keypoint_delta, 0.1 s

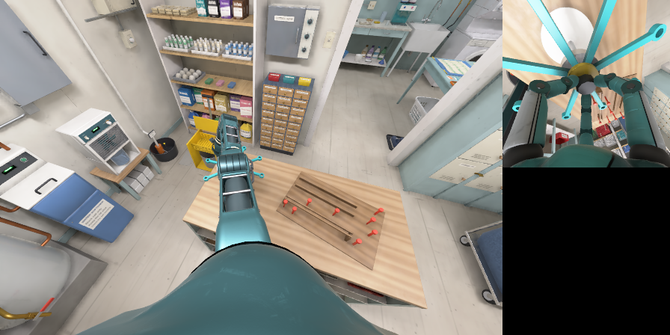R -92 655 546, 28 96 7, 92 -29 26, 28, tips 0 -22 152, 20 11 151, -19 11 151. Base. Head 3 52. Camera 1713, 0 79 62, 100 0 0

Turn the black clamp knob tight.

R501501517512496488486505449t500521489i477486486m522486486 B500500500 E500500
